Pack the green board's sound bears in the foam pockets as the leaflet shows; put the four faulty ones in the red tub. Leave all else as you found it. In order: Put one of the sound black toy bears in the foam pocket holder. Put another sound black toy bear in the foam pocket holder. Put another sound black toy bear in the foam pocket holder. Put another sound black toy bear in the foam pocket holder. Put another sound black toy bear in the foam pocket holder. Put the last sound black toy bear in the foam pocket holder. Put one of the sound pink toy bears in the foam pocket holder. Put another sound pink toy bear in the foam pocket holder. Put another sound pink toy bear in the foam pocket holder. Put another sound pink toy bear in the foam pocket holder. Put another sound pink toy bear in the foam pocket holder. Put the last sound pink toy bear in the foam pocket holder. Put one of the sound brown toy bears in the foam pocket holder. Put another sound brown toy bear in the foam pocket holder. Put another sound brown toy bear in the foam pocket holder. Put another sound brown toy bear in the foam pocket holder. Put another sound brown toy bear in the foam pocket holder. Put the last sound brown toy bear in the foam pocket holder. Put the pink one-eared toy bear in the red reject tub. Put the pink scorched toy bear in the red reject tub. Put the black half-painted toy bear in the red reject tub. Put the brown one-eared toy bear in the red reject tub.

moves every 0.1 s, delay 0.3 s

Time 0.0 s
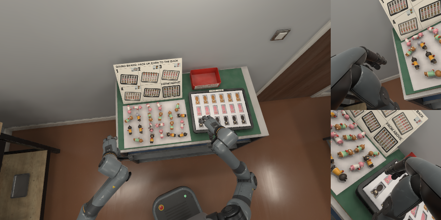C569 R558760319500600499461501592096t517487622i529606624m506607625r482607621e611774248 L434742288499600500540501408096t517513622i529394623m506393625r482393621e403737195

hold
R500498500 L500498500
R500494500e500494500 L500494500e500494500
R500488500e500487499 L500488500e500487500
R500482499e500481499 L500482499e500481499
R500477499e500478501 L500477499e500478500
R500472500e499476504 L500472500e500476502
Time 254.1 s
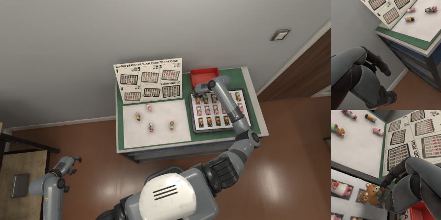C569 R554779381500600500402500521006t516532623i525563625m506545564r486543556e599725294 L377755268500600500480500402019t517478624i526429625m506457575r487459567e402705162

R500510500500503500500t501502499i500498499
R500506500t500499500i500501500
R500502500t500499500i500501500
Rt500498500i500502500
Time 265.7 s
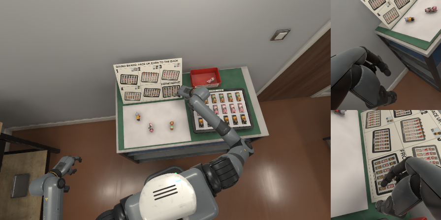C569 R522777375504598517412495547016t517524623i526569625m506544575r487540566e593736285 L377755268500600500480500402019t517478624i526429625m506457575r487459567e402705162

R446505459500482500500
R447504460499484501500
R450504462499488501500
R455503465500492500500
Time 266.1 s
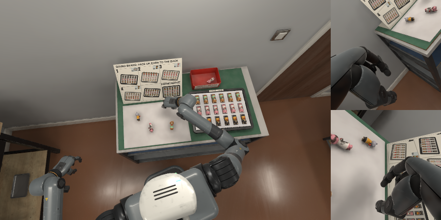C569 R498779357499598518402495520016t517524623i526569625m506544575r487540566e588739287 L377755268500600500480500402019t517478624i526429625m506457575r487459567e402705162

R466502474500495500500
R478501483
R490501492
hold
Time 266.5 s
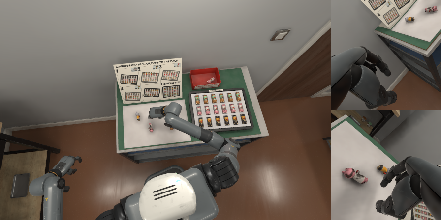C569 R479780343497599517400496507016t517524623i526569625m506544575r487540566e579743288 L377755268500600500480500402019t517478624i526429625m506457575r487459567e402705162

hold
hold
R500500500
hold
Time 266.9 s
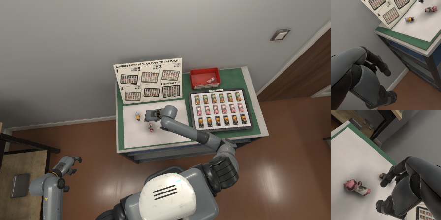C569 R477781341496599517400495506016t517524623i526569625m506544575r487540566e578744288 L377755268500600500480500402019t517478624i526429625m506457575r487459567e402705162

R498503496t500502500i500499500e497504494
R495508490t501506499i500495499m500500498r500500499
R493513486t500501500i500499500m500501500r500500501
R493516486m500500501r500500501
R495518490i500502501m500500501
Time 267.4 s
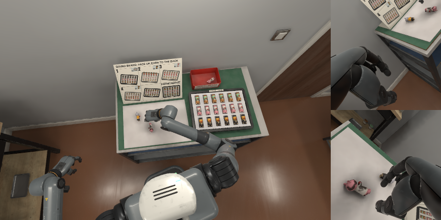C569 R476782340496599516400495506015t517525623i525568625m506544575r487540566e577745286 L377755268500600500480500402019t517478624i526429625m506457575r487459567e402705162

R497520495
R500518499t500504500i500496500
R501514500i500494500
R500508500t500504500
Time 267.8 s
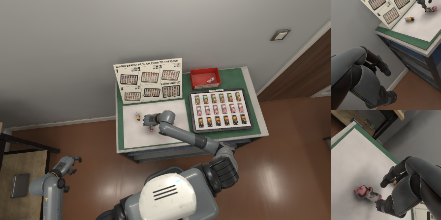C569 R473789335496599516400495506014t517525623i525568625m506544575r487540567e575747283 L377755268500600500480500402019t517478624i526429625m506457575r487459567e402705162

R500503500t500504500i500495500
Ri500494500
Rt500499500i500498500
Rt501503499i500495498m500500499r500500499
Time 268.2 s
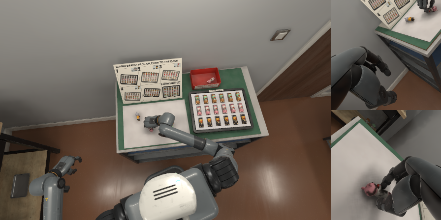C569 R473794335496599517400495506008t517529623i525563625m506544575r487540567e575747282 L377755268500600500480500402019t517478624i526429625m506457575r487459567e402705162

Rt501508498i499492497m500500497r500500497
Rt501511497i499491496
Rm500500497r500500497
Rt501511498i499490497m500500497r500500497
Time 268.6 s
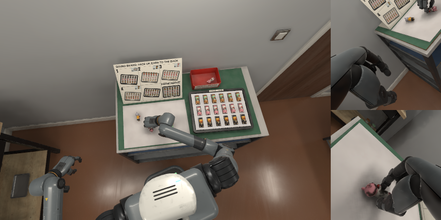C569 R473794335496599517400495506007t517529623i525560625m506544574r487540567e575747282 L377755268500600500480500402019t517478624i526429625m506457575r487459567e402705162

R500500500t502510498m500500497r500500497
Rm500500497r500500497
Rm500500497r500500497
R500499500
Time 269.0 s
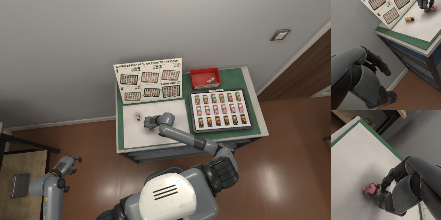C569 R473794335496599517400495506005t516531623i525560625m506544570r487540562e575747282 L377755268500600500480500402019t517478624i526429625m506457575r487459567e402705162

R501490500m500500497r500501498
R502478502
R508464508500502500500
R518458516500504500500t503510497m500501498r500501498
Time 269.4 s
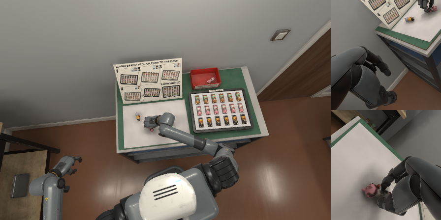C569 R474793335496599516400495506005t516531623i525560625m506544567r487540559e576747282 L377755268500600500480500402019t517478624i526429625m506457575r487459567e402705162

R531468527500508500500
R540484536500513500500
R542494538499516500500
R538497535500517500500e509499492
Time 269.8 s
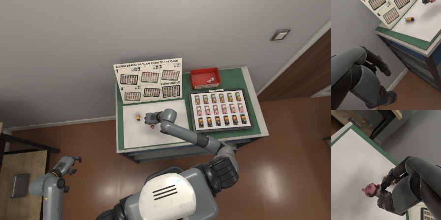C569 R479778340497598517401495511005t516531623i525560625m506545564r487542557e581744285 L377755268501600500480500402019t517478624i526429625m506457575r487459567e402705162

R536498533500518500500
R535498531500519500500
R535497531500519499500
R535497532500518499500
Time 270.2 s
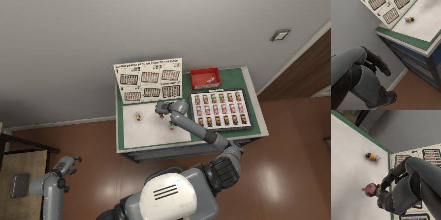C569 R496776355500599517406495534005t516531623i525560625m506545563r487542556e586742283 L378755268500600500480500402019t517478624i526429625m506457575r487459567e402705162

R535497532501518500500
R535498532501519500500
R535498532500519499500
R535497532500518499500
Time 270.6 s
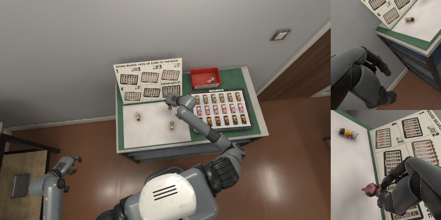C569 R512774369505599516419495558005t516531623i525560625m506545563r487542556e587742282 L377755268500600500480500402019t517478624i526429625m506457575r487459567e402705162

R534496532500518500500
R535497532500518500500
R535497532501518499500
R535497532501519499500
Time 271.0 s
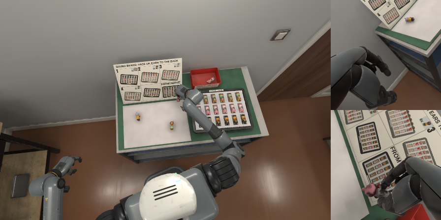C569 R527773382510599513438495578005t516531623i525560625m506545563r487542556e585742284 L377755268500600500480500402019t517478624i526429625m506457575r487459567e402705162

R535497532500519500500
R535497533500518500500
R538497536501518499500
R542497538501517499500
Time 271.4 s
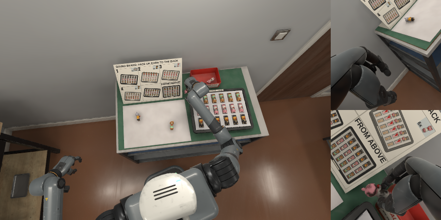C569 R542772396513599510461495592005t516531623i525560625m506545563r487542556e582740290 L377755268500600500480500402019t517478624i526429625m506457575r487459567e402705162

R542499538500512499500
R539502535500508500500
R529505526501504500500
R517508515
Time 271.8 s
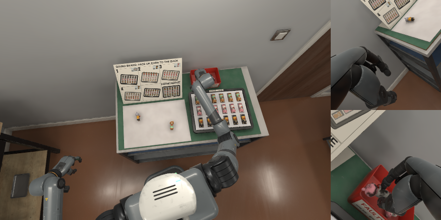C569 R559771411515599506486496599005t516531623i525560625m506545563r487542556e579735300 L377755268500600500480500402019t517478624i526429625m506457575r487459567e402705162

R508506507501500499500
hold
hold
hold
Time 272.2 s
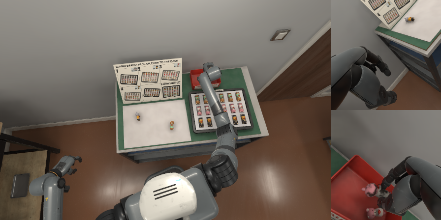C569 R570774421515599505491496600005t516531623i525560625m506545563r487542556e577731306 L377755268500600500480500402019t517478624i526429625m506457575r487459567e402705162

hold
hold
R499510500
R499521501500499500500
R499532501
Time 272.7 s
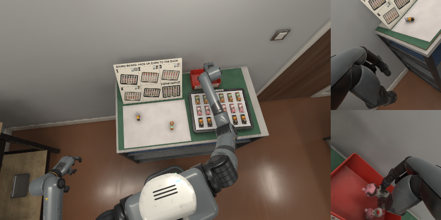C569 R570774421516599506491495600005t516531623i525560625m506545563r487542556e577731306 L377755268500600500480500402019t517478624i526429625m506457575r487459567e402705162

R499537500
R499532500
R500521500t502507498i499492497r500501500
R500511500t501502499i500497499
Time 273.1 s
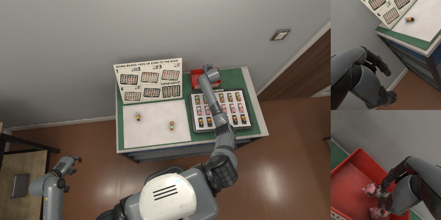C569 R570784421516599506490496599005t516531623i525560625m506545563r487542556e574733306 L377755268500600500480500402019t517478624i526429625m506457575r487459567e402705162

R500506499t500499500i500501500r500499500
Rt500499500i500502500r500499500
Rt500499500i500502500
Rt500498500i500502500
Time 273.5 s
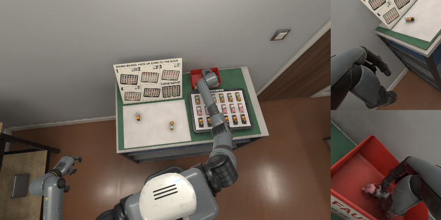C569 R570792421516599506490496599007t516530623i525560625m506545563r486543556e572733306 L377755268500600500480500402019t517478624i526429625m506457575r487459567e402705162

Rt500495500i500506500m500500502r500500502
Rm500499505r500499505
Rt500498500m500498507r500500506
Rt501500500i500501500m500499507r500499506
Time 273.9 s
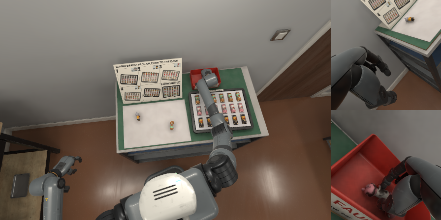C569 R570793421516599506490495599010t516528623i525563625m506545563r487542556e572733306 L377755268500600500480500402019t517478624i526429625m506457575r487459567e402705162

Rm500500506r500499505
hold
Rr500500502
Rm500500501
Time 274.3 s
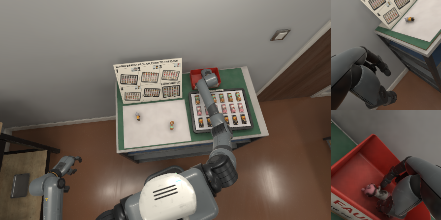C569 R570793421516599506490495599015t517525623i525568625m506543572r487541564e572733306 L377755268500600500480500402019t517478624i526429625m506457575r487459567e402705162

hold
R500493499t500499501i500501500
R500482499
R500466499500499500500t500499500
R498450497500497500500
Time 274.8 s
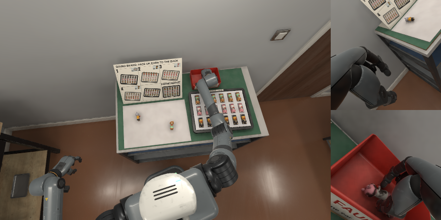C569 R570793421516599506490496599015t517525623i525568625m506544575r487540566e572733306 L377755268500600500480500402019t517478624i526429625m506457575r487459567e402705162

R488452485500494500500
R473469466500489500500
R461487457499484500500
R457497460499482500500
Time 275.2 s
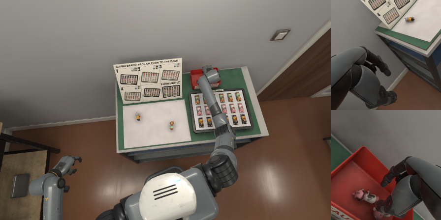C569 R569776420516598507487495599016t517524624i526569625m506544575r487540566e578733303 L377755268500600500480500402019t517478624i526429625m506457575r487459567e402705162

R456501466499481501500
R455504470499480501500
R455504471499480500500
R455504471499480500500
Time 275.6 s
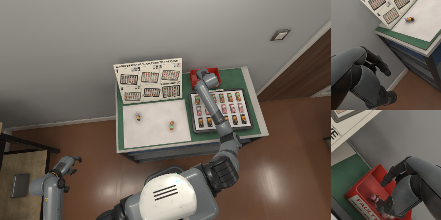C569 R553771404514598511465495594016t517524623i526569625m506544575r487540566e584738292 L377755268500600500480500402019t517478624i526429625m506457575r487459567e401705162

R455504471499481501500
R454504472500481501500
R454504473500481500500
R455504473499480500500
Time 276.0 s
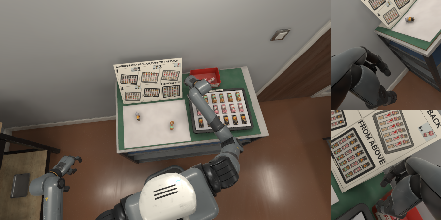C569 R534772392511598514440495580016t517524623i526569625m506544575r487540566e584740288 L377755268500600500480500402019t517478624i526429625m506457575r487459567e402705162

R455504474499480501500
R454504474500481501500
R454504475500481501500
R454504475499481500500
